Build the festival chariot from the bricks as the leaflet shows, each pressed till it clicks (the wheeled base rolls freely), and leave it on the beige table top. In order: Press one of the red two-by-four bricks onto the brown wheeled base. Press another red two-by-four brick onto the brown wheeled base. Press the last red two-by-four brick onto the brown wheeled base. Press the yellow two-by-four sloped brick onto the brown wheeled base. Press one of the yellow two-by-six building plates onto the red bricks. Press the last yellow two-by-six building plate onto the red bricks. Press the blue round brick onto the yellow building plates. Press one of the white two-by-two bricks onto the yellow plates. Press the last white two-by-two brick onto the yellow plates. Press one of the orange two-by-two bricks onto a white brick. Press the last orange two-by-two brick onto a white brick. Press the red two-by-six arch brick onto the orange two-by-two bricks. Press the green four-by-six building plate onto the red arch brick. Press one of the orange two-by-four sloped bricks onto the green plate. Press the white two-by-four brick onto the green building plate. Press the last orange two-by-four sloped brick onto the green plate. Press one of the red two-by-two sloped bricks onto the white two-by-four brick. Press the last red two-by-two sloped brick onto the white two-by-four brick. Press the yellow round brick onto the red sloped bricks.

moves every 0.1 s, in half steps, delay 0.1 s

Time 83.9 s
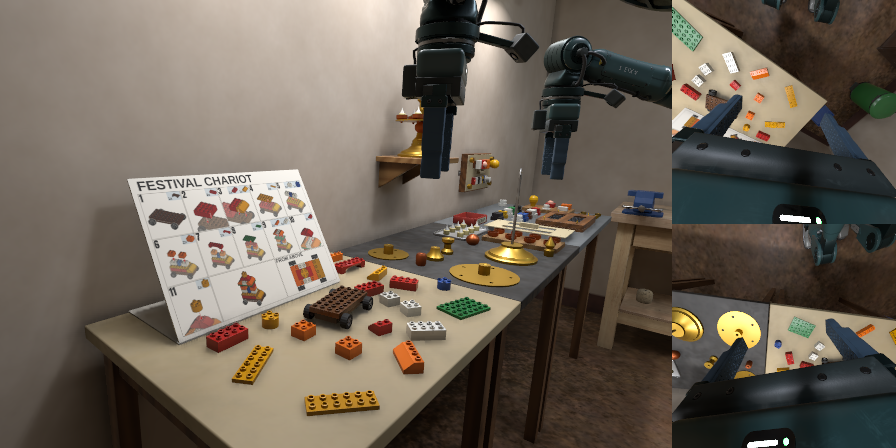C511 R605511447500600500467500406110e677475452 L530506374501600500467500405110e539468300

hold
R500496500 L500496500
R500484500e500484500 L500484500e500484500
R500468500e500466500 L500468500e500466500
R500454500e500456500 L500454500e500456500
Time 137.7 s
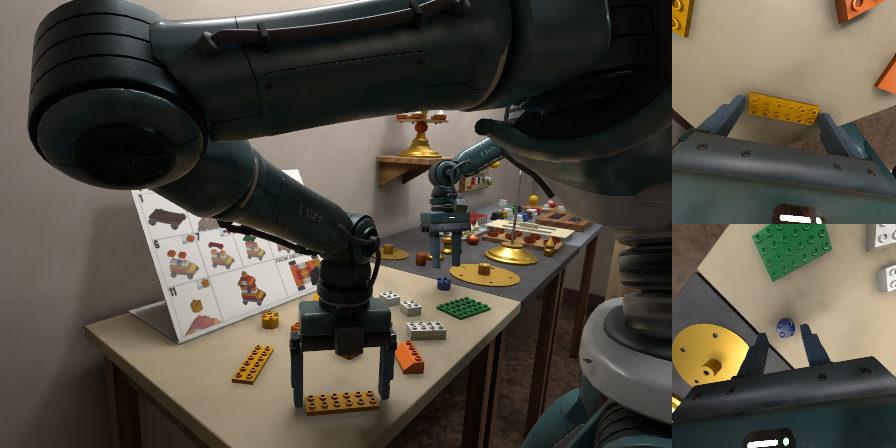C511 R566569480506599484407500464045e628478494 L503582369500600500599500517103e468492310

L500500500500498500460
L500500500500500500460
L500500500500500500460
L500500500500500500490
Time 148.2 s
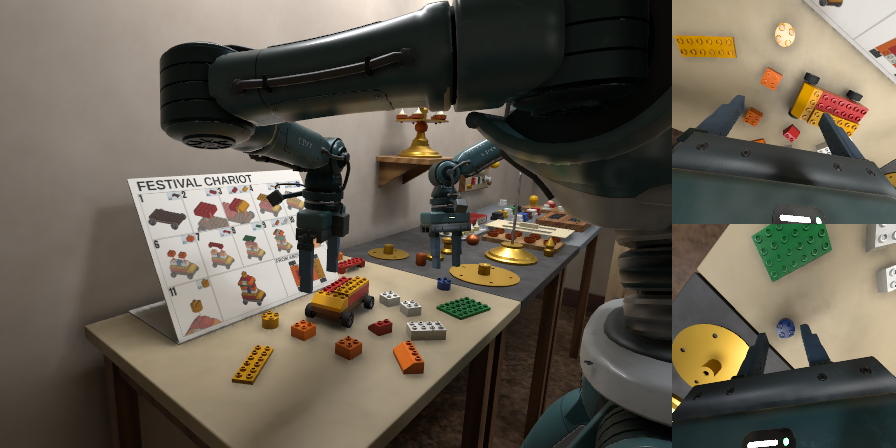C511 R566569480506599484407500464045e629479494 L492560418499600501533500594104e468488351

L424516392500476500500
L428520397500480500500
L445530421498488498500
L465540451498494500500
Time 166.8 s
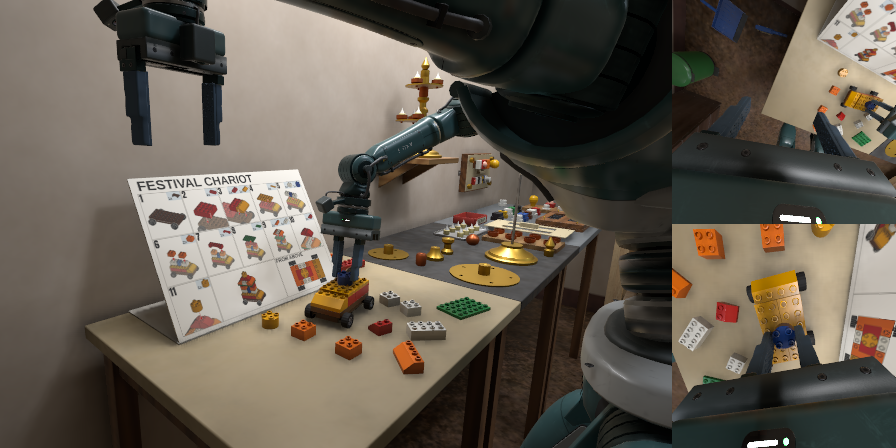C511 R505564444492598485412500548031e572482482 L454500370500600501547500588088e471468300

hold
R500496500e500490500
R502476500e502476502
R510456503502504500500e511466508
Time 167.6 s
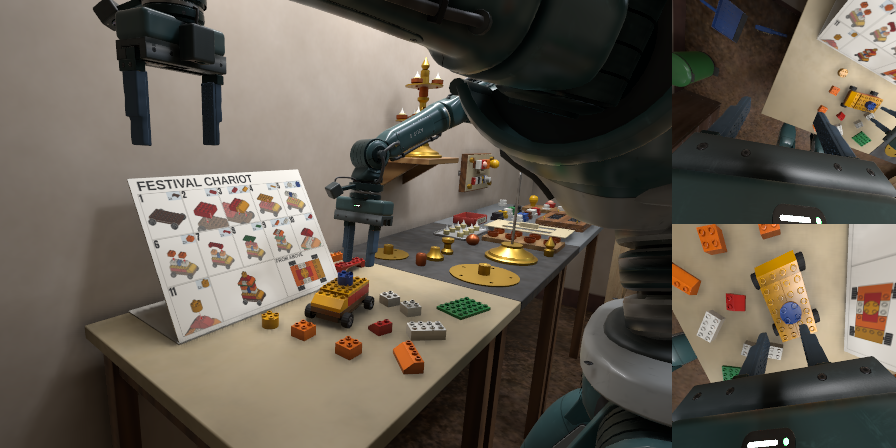C511 R514557448493599491423500564043e579473486 L454500370500600501547500588088e471468300

R569544524510548487500
R540548514505524495500
R519538507
R506522503
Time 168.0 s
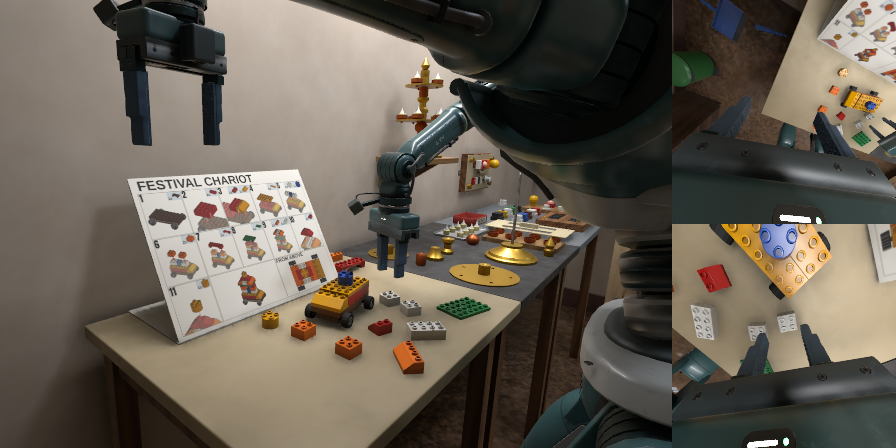C511 R529565454499600500451500587045e585474489 L454500370500600501547500588088e471468300

R500510500500500498500
hold
hold
hold
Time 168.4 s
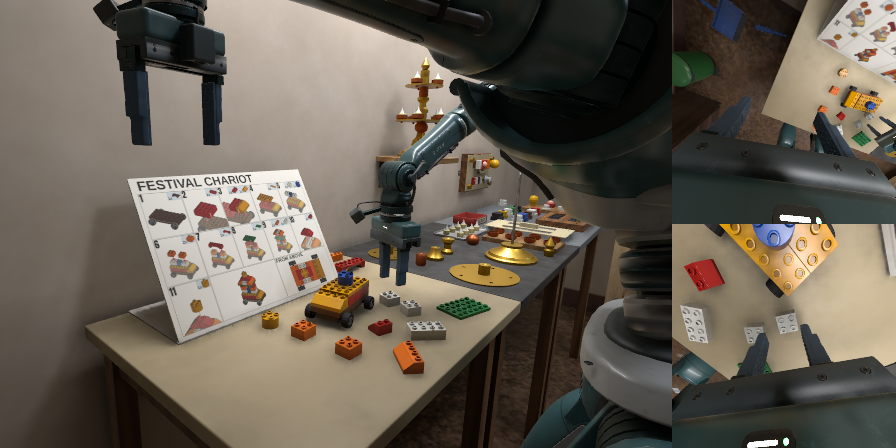C511 R530569454501600500451500587045e584475489 L454500370500600501547500588088e471468300

R494522501
R490544503
R492552503500502500500
R496548501
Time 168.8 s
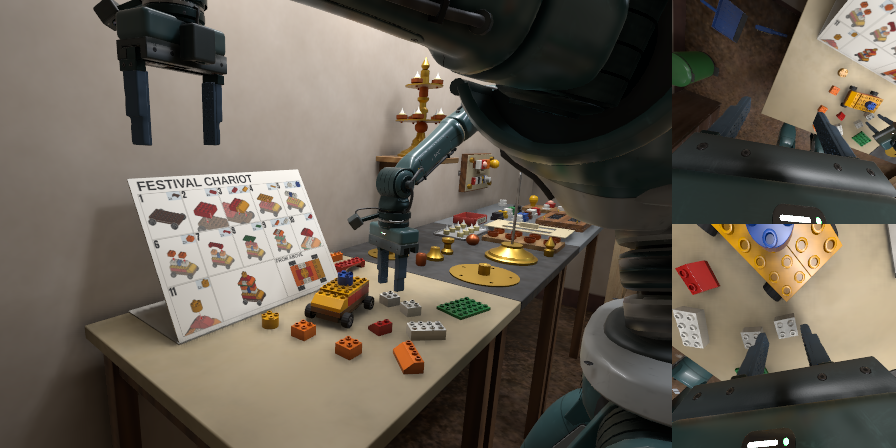C511 R530572454501600500451500587045e582478488 L454500370500600501547500588088e471468300

R500530500
hold
hold
R500500500500500500460
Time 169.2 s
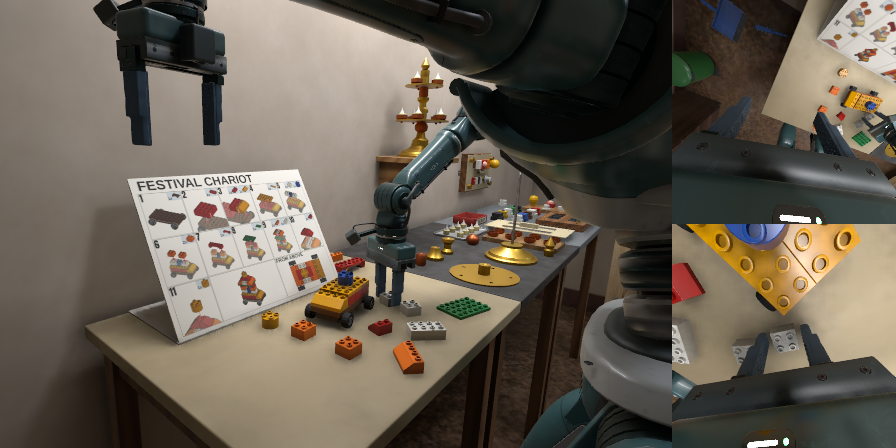C511 R529580454501600500452500588045e581483487 L454500370500600501547500588088e471468300

R500500500500500500460
R500500500500500500460
R500500500500500500467
hold
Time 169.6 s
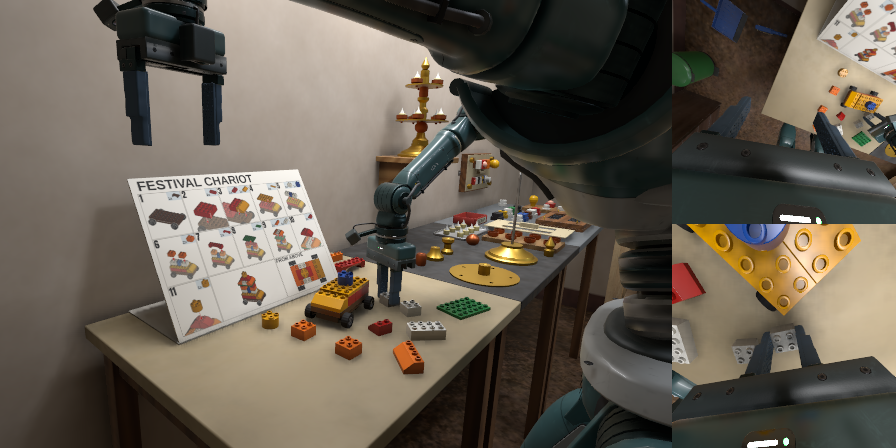C511 R529580454500600500452500588031e581483487 L454500370500600501547500588088e471468300

hold
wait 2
R500478500e502478502
R496452499500496500500
R480426497500480500500
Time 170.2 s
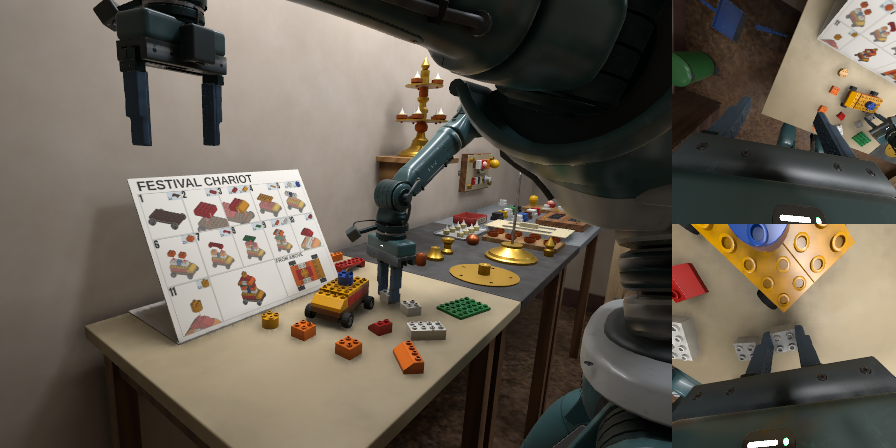C511 R529578454500600500452500588030e581481487 L454500370500600500547500588088e471468300

R461412492500460500500
R439410487500438500500
R427420486500430500500
R429448486500446500500
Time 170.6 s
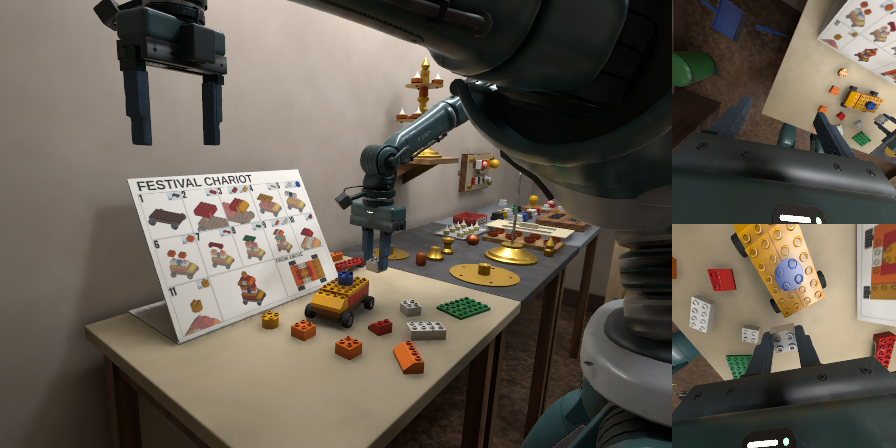C511 R519558452500600500425500566030e579472486 L454500370500600500547500588088e471468300

R441478488500468500500
R465504493500486502500
R488520498
R500520502
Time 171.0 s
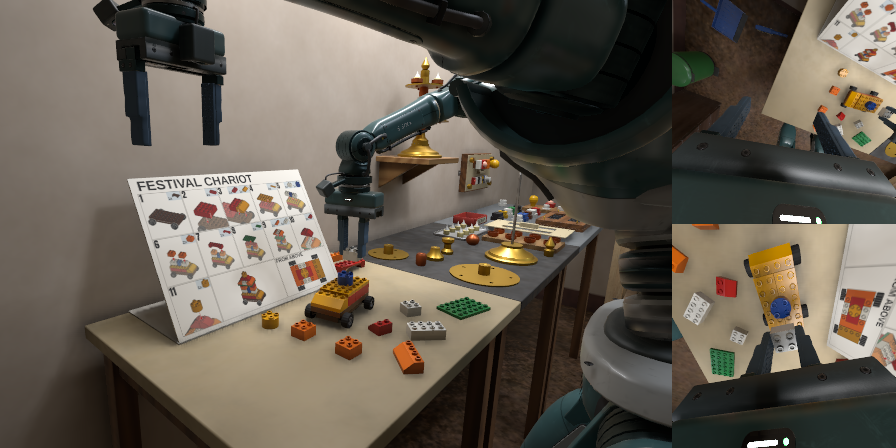C511 R509555450500600500413500549030e571471481 L454500370500600500547500588088e471468300

R502512502
R500506500
hold
R500502500
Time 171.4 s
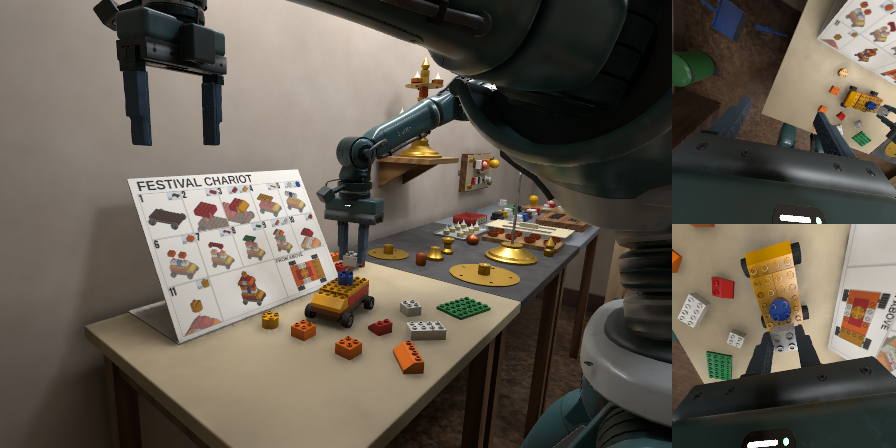C511 R509557450500600500413500549030e571473481 L454500370500600501547500588088e471468300

hold
hold
hold
R502504502500498498500
R502508502
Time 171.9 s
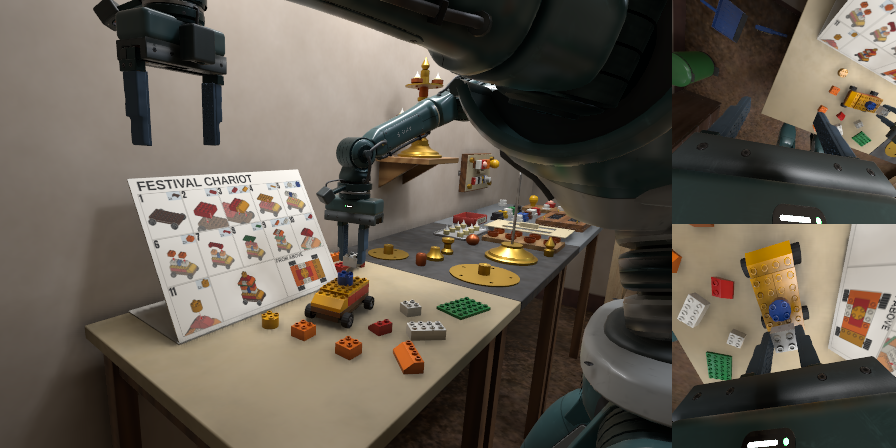C511 R509557450500600500413500549030e571473481 L454500370500600501547500588088e471468300

R500516502
R500522500
R500522498
R498518498
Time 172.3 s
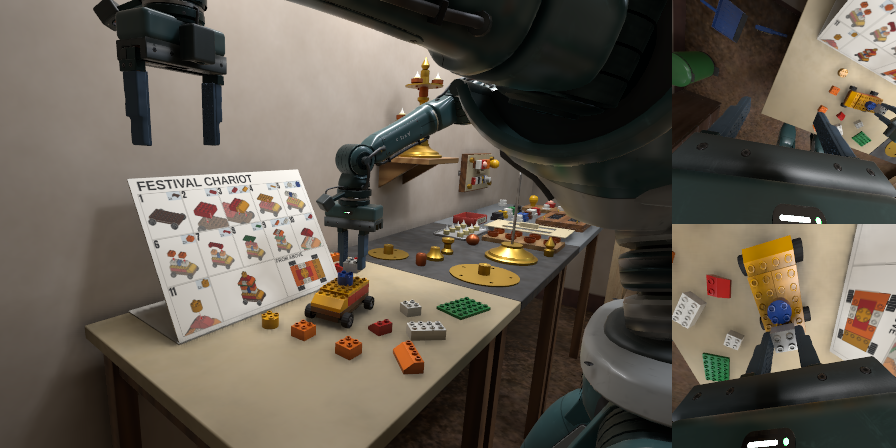C511 R509561451501600500412501548030e570475481 L454500370500600500547500588088e471468300

R498514498
R500512500
R500508500
R500506500
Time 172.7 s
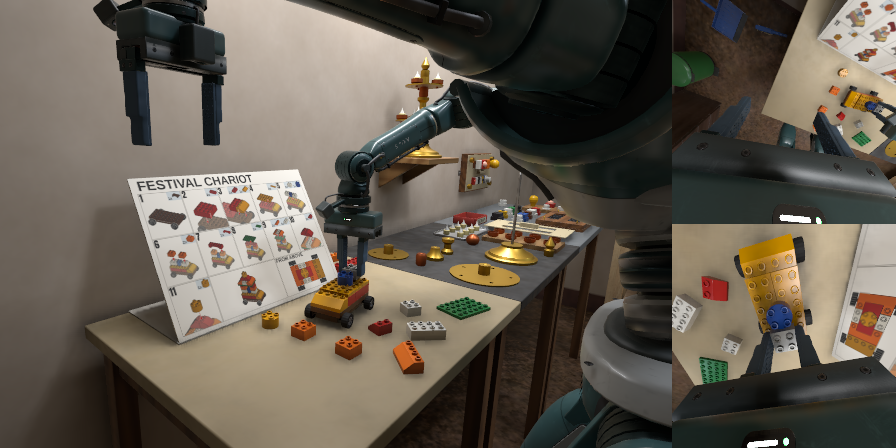C511 R509564450501600500412501548030e569477480 L454500370500600501547500588088e471468300

R500504500
R500504500
hold
hold
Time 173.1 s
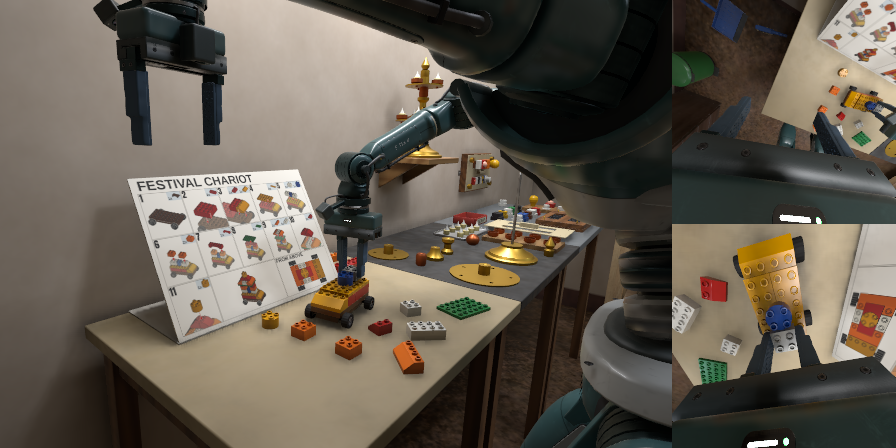C511 R509564450501600500412500548030e569477480 L454500370500600501547500588088e471468300

hold
R502512500
R502518500
R502524500
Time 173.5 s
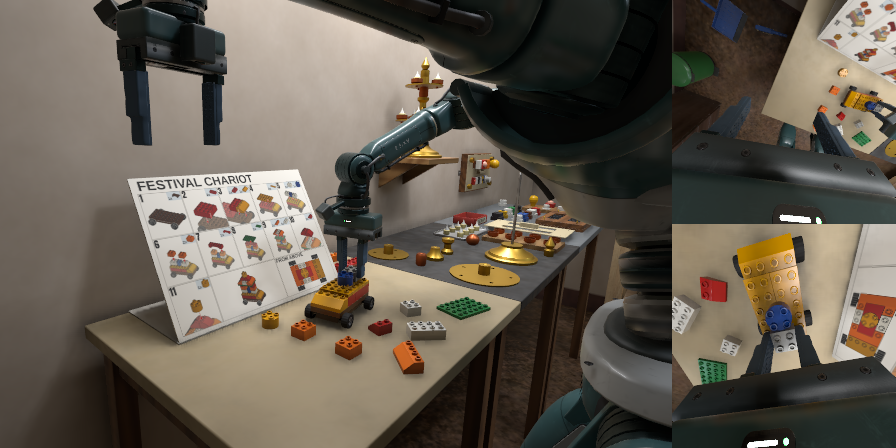C511 R509565450500600501412500548030e569478480 L454500370500600501547500588088e471468300

R502524500
R502524502
hold
hold
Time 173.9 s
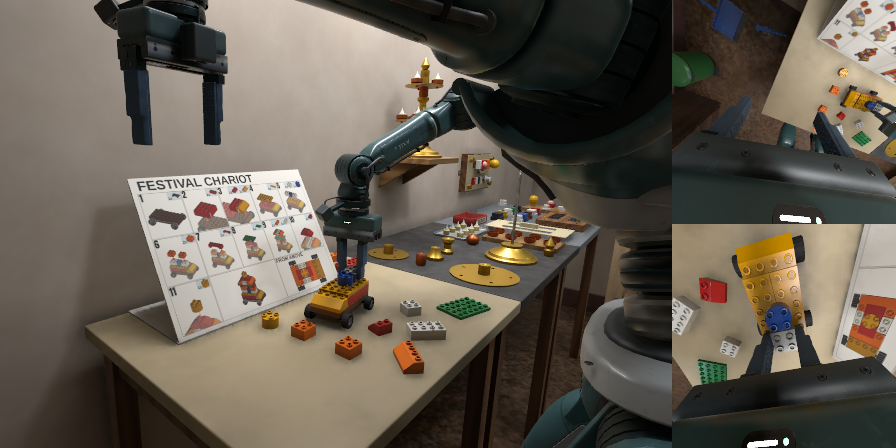C511 R508565450501600501412500548030e569478480 L454500370500600501547499588088e471468300

hold
hold
R502514502e500500500
R502506502e500494500
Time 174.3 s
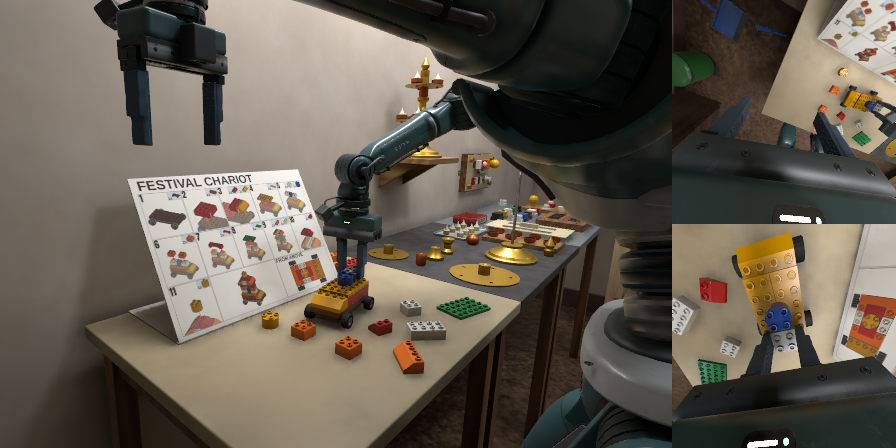C511 R508565450501600500412500548030e569478480 L454500370500600501547499588088e471468300

R502502502
R502500500498500500513
R500500500
hold
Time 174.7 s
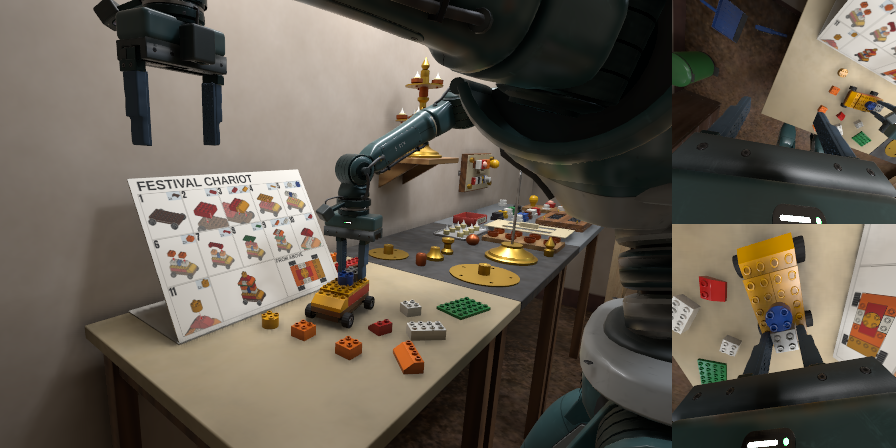C511 R509565451501600500412501548034e569477480 L454500370500600501547500588088e471468300

hold
R502494500
R506472499
R517450496500506500500
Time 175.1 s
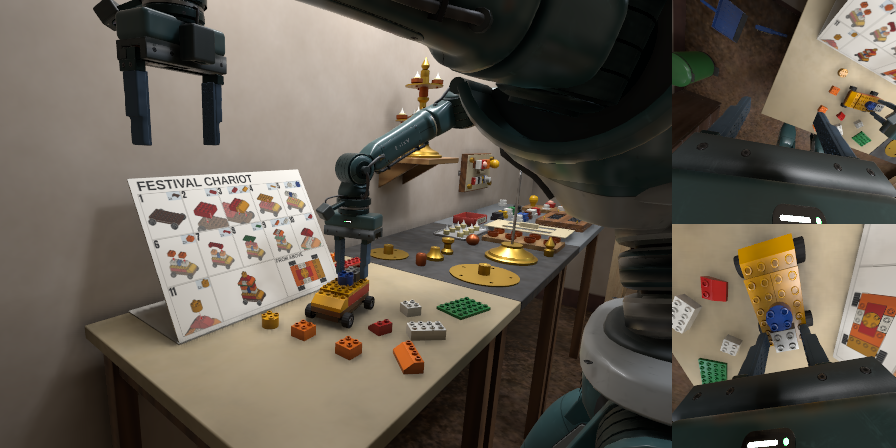C511 R509564450501600500412501548043e569477480 L454500370500600501547500588088e471467300

R557458486502536500503
R600484476500568498500
R619510470500586498500
R613528472500586500500e547496523
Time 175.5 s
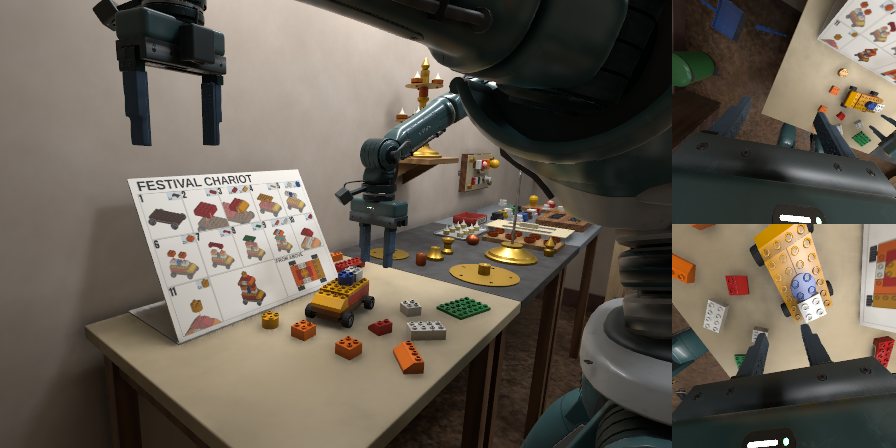C511 R521557448501600500427500569046e577470485 L454500370500600501547499588088e471467300

R586542478500560500500
R553548485500532498500
R525538491498512498500
R508522497
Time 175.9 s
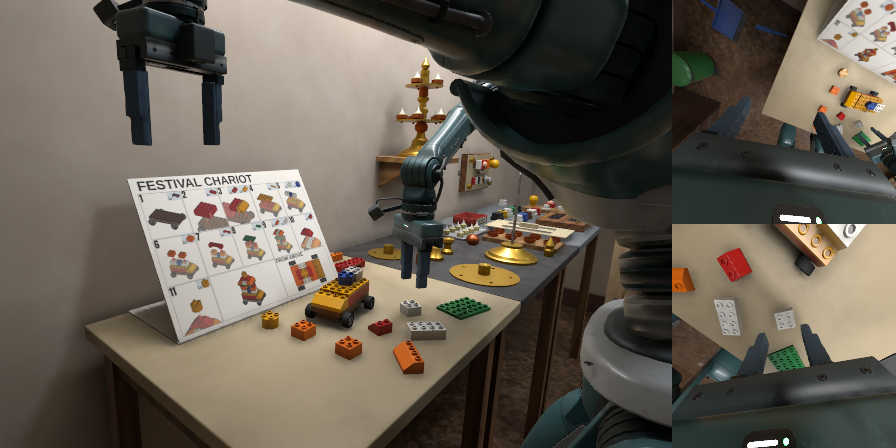C511 R540567443500600500466500594046e584472489 L454500370500600500547500588088e471468300

R500510500500500500500
R500504500
hold
hold
R493522503
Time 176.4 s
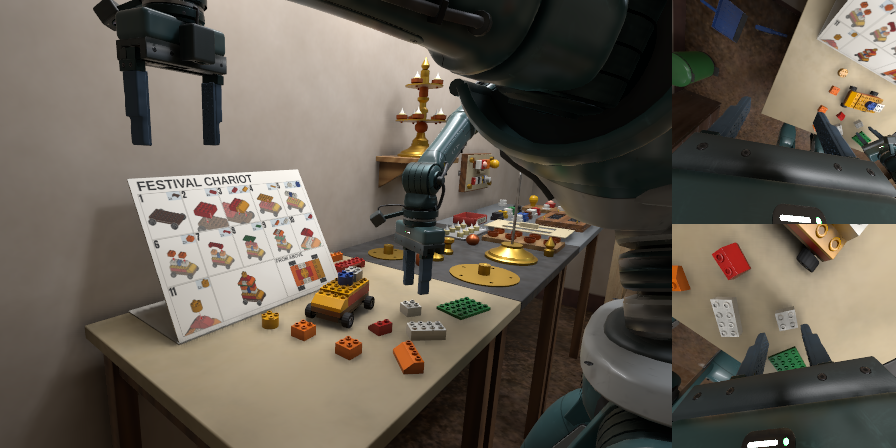C511 R540569442500600500466500594046e584474489 L454500370500600501547500588088e471468300

R487544506500502500500
R491554505
R496548501
R500530500e498526498
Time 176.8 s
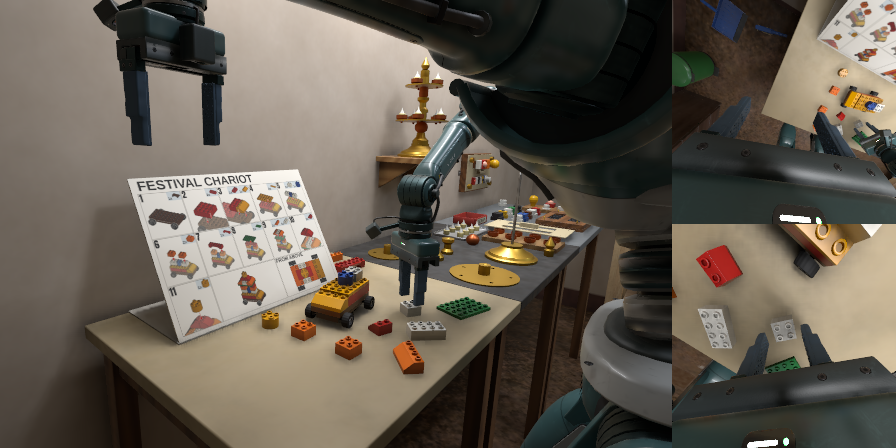C511 R539575443501600500467500594046e582479488 L454500370500600500547500588088e471468300

R500510500e502512500
Re502504500
R500500498500500500460
R500500500500500500460
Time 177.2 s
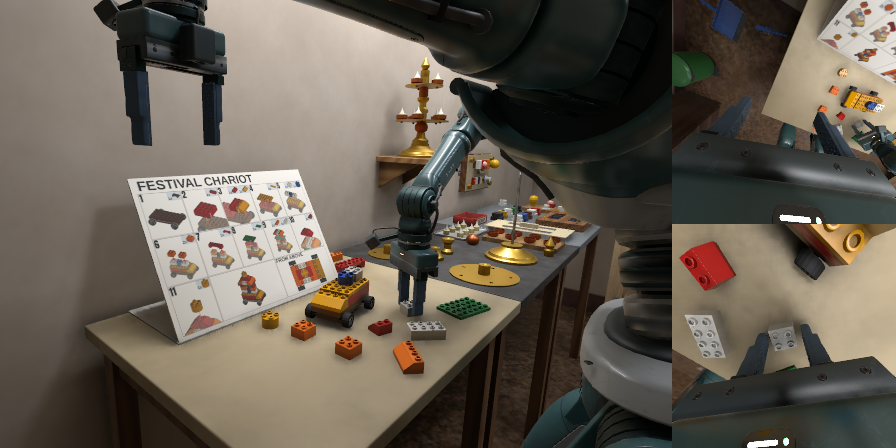C511 R538580443500600500467500594046e582483487 L454500370500600501547500588088e471468300

R500500500500500500460
R500500500500500500466
hold
hold
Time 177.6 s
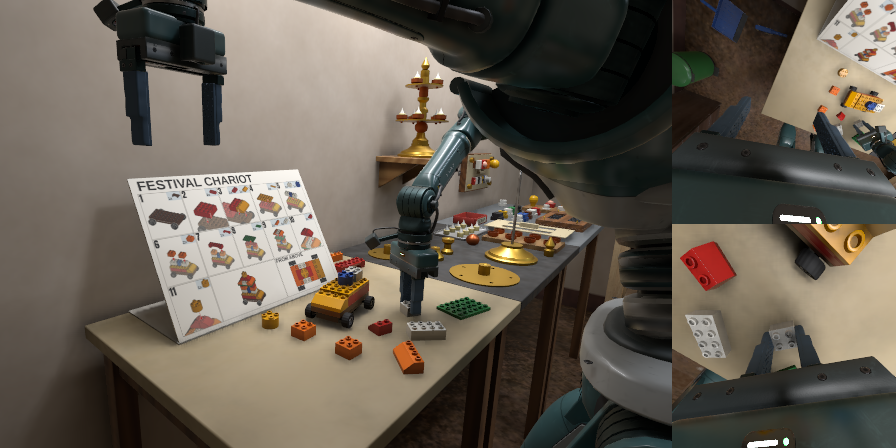C511 R538580443500600500467500594030e582483487 L454500370500600500547500588088e471468300

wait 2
R500476500
R494452499500498500500
R472432496500484500500
R445422492500468500500
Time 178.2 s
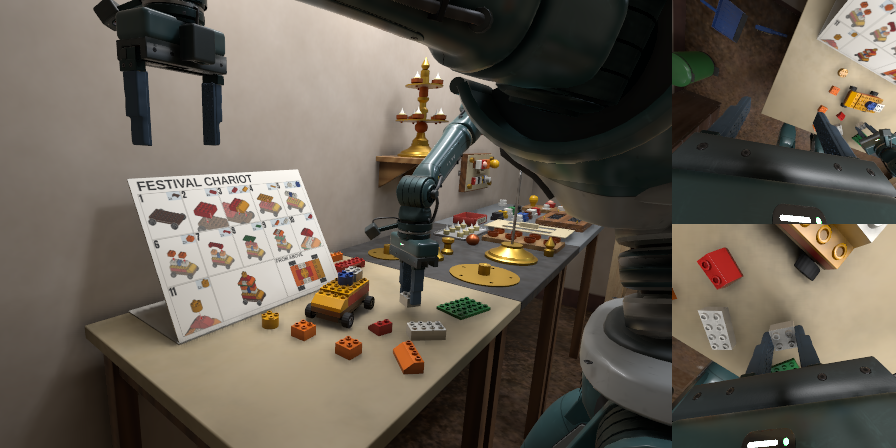C511 R538575443500600500466500594030e582480488 L454500370500600500547500588088e471467300

R419424488500450500500
R403436484500436500500
R395444483500430502500
R395452483500432502500
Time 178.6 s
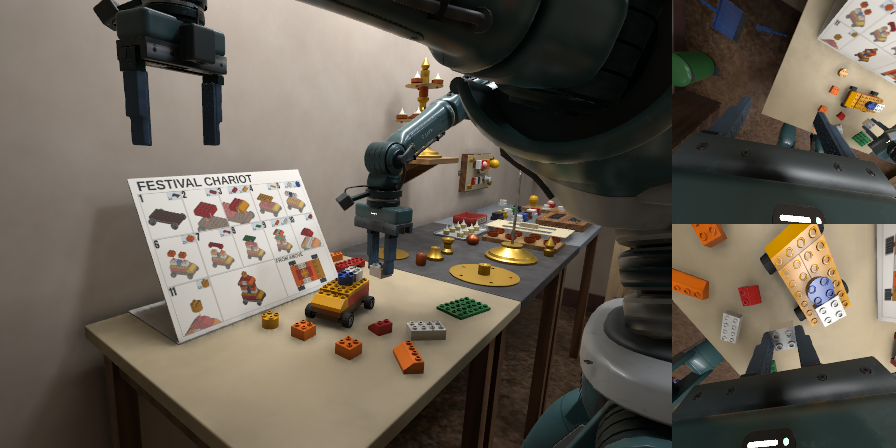C511 R522559441501600500436500577030e574472483 L454500370500600500547500588088e471467300

R409474485500454502500
R429498488500476502500
R461516492
R488524498
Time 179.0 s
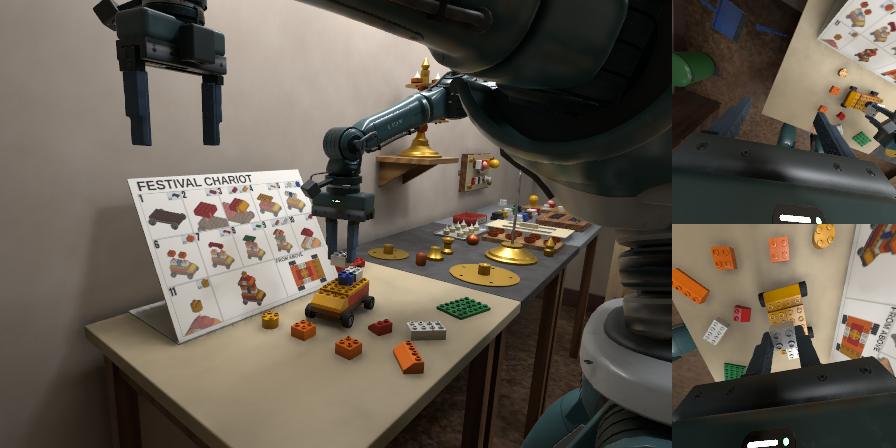C511 R502553437501600500413501550030e563473475 L454500370500600500547500588088e471467300

R500522502502500500500
R502514500
hold
R500502500
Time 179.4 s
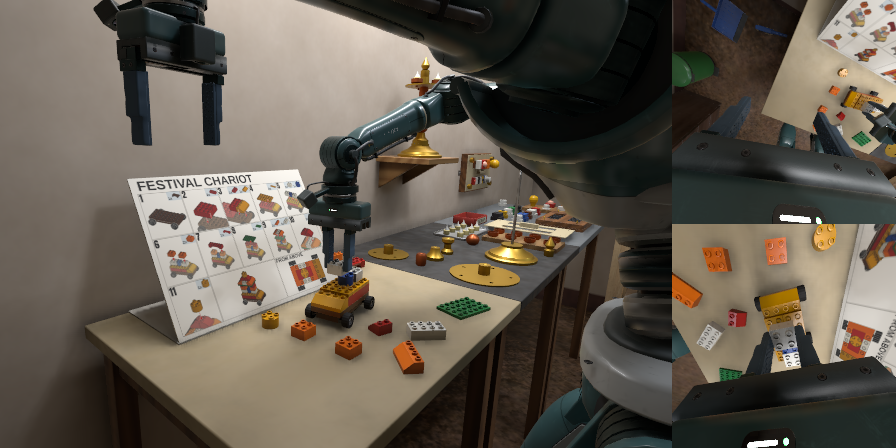C511 R501557437500600500413500549030e561475473 L454500370500600501547500588088e471467300

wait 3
R500504500498498500500
R500508500
R500516500500498500500
R500522500
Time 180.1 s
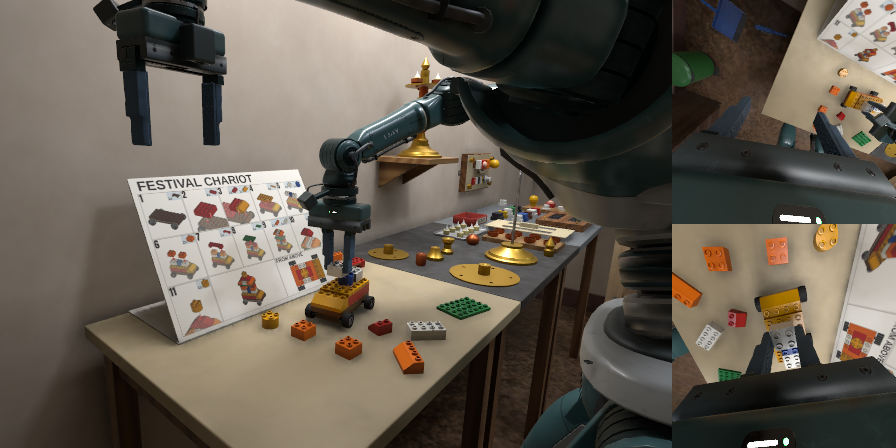C511 R501558437501600500413501549030e561476473 L454500370500600501547500588088e471468300

R500522500
R502518502
R502514502
R500512502
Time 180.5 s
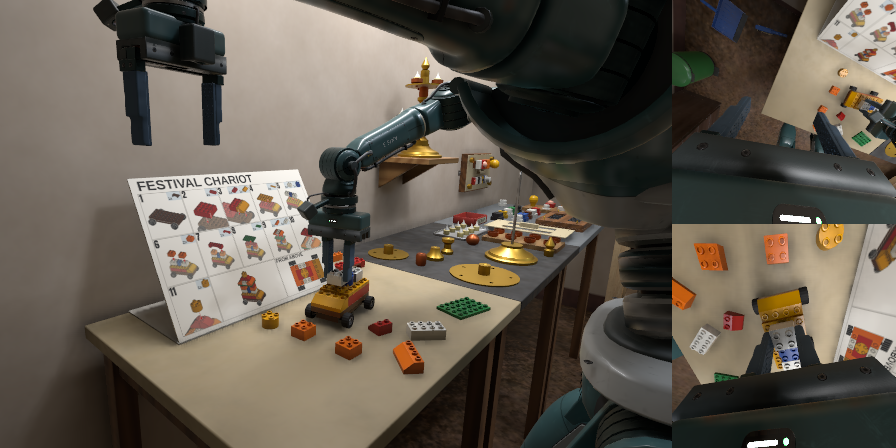C511 R501562437501600500412501548030e560479473 L454500370500600501547500588088e471467300

R500508500
R500506500
R500504500
R500504500
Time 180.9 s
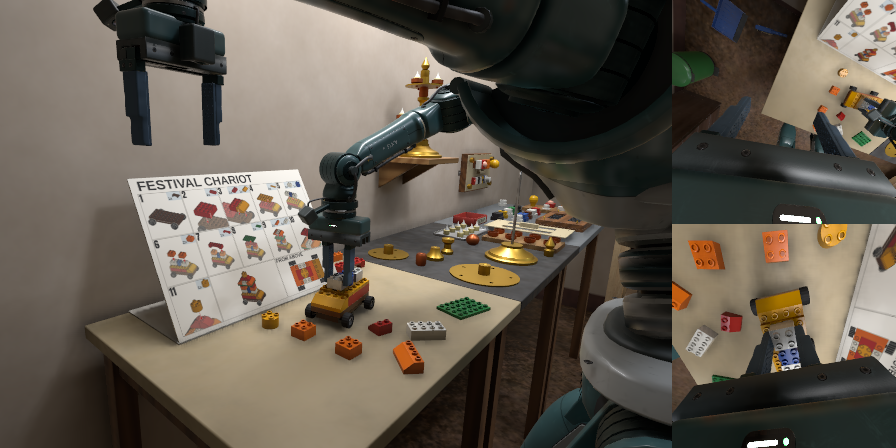C511 R501564437501600500412501548030e560480472 L454500370500600501547500588088e471467300

hold
hold
hold
R500512500
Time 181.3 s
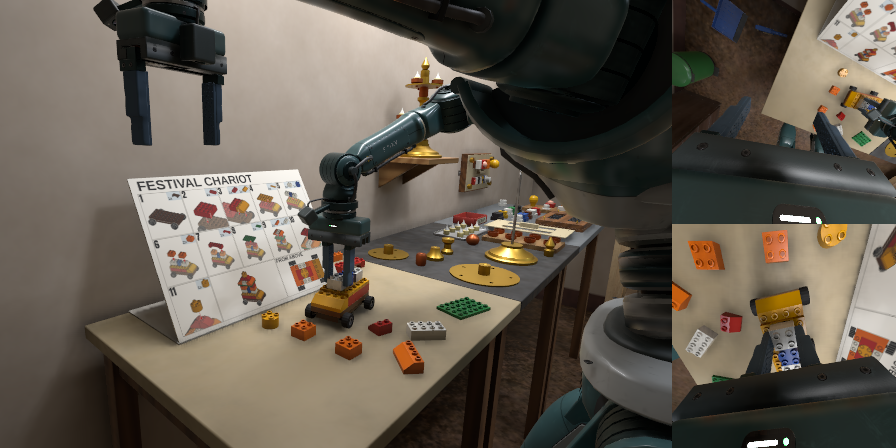C511 R501564437501600500412500548030e560480472 L454500370500600501547500588088e471467300

R500518500
R502522502
R502524502
hold
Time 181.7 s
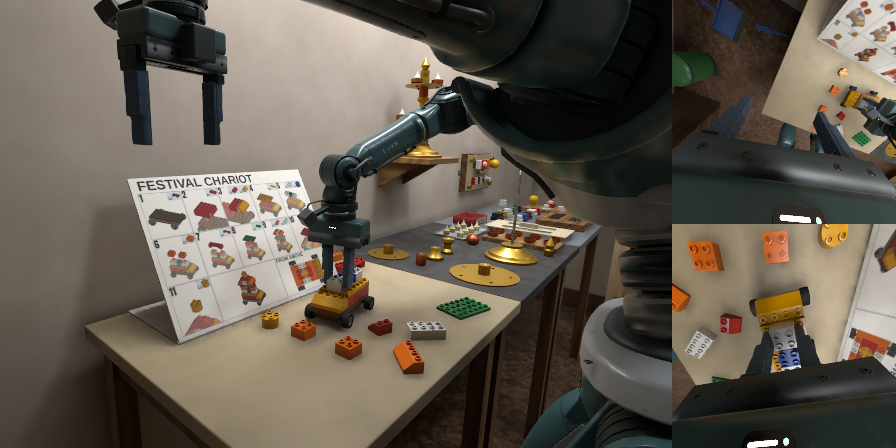C511 R501565437501600500412500548030e560480472 L454499370500600501547500588088e471467300

hold
R502524502
hold
hold
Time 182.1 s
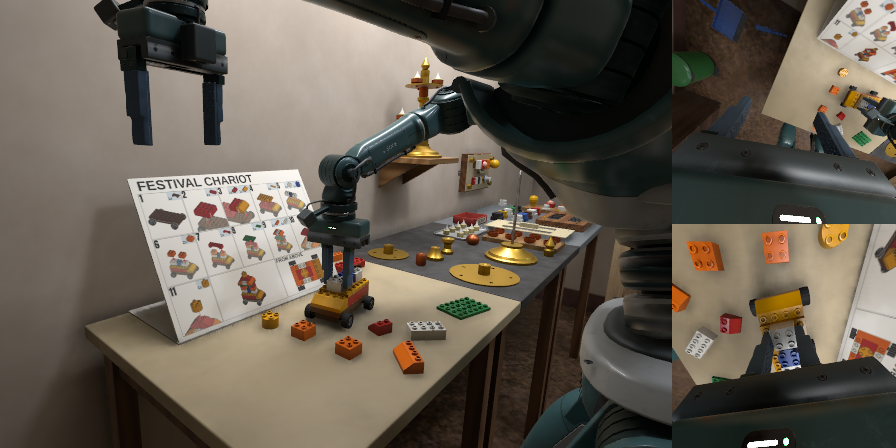C511 R501565437501600500412501548030e560481472 L454500370500600501547500588088e471468300

hold
hold
R501514504
R501506504e502496502
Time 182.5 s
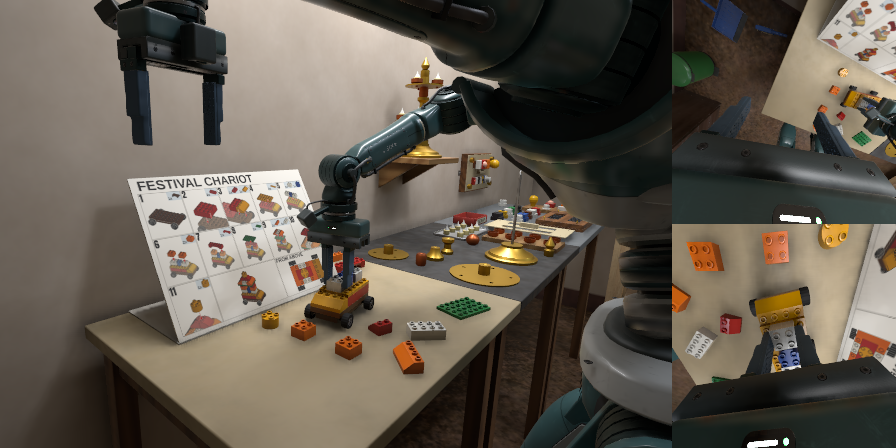C511 R501565437501600500412501548030e560481472 L454500370500600501547500588088e471468300

R502502502e498494500
R500500500498500500513 Le500496502
hold
hold
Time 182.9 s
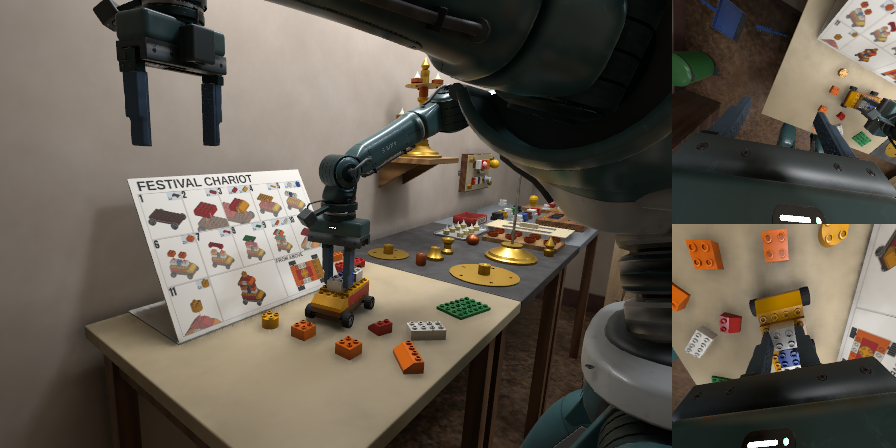C511 R501565437501600500412501548031e560479472 L454500370500600500547500588088e471468300

hold
R500496500
R500476500
R495458493
